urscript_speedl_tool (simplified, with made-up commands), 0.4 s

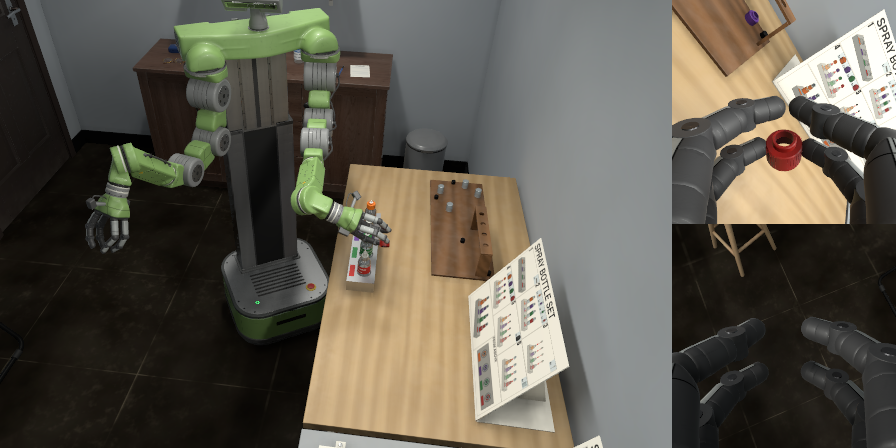R -632 1053 1134, -28 82 -50, -88 -1 48, 25, tips 18 -20 147, 18 20 147, -18 21 147, -18 -21 146. L 163 1069 1210, 90 41 -13, 26 -76 -59, 2, tips 18 11 143, 18 -7 142, -18 -20 146, -18 21 146. Base. Camera 1254, 1 65 76, 100 -2 0

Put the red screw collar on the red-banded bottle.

right: speedl(in_tool([0.000, 0.000, 0.000, 0.00, 0.00, 0.00]), a=5)
right: rq_move(205)
right: set_thumb([0.000, 0.000, 0.000])
right: set_index([0.000, 0.000, 0.000])
right: set_middle([0.000, 0.000, 0.000])
right: set_ring([0.000, 0.000, 0.000])
left: speedl(in_tool([-0.053, -0.016, -0.056, -0.05, 0.22, 1.43]), a=5)
left: rq_move(253)
left: set_thumb([0.000, 0.000, 0.000])
left: set_index([0.000, 0.000, 0.000])
left: set_middle([0.000, 0.000, 0.000])
left: set_ring([0.000, 0.000, 0.000])
set_base([0.000, 0.000, 0.000])
